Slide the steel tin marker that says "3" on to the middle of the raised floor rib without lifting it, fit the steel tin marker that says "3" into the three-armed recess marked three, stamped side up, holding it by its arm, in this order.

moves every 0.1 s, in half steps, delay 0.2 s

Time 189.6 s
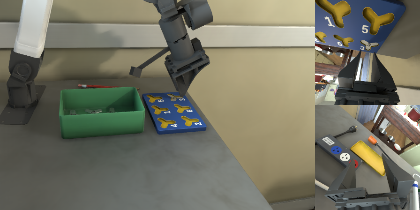C530 R500566252569547555572450452075 L523588427548587509477503597044

L472450494499498504500
L480468497
L485482499
L492490499499498502500
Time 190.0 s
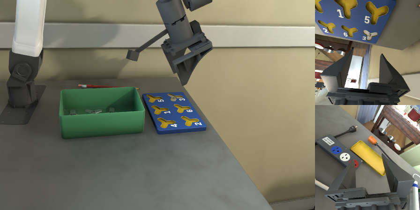C530 R500566252569547555572450452075 L521578426549587509478503597075

hold
hold
hold
hold
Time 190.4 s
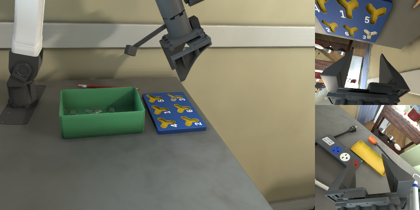C530 R500566252569547555572450452075 L519576426548587509477503597075

hold
hold
hold
hold
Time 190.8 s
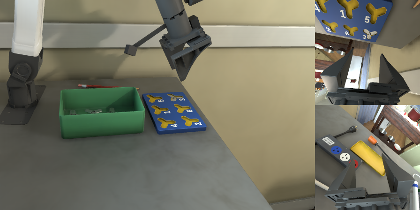C530 R500566252569547555572450452075 L519575426548587509477503597075

hold
hold
hold
hold
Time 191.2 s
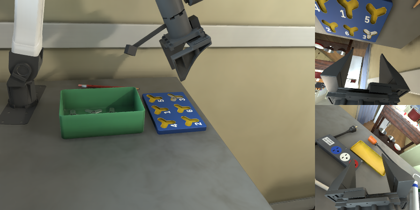C530 R500566252569547555572450452075 L519575426548587509477503597075

done
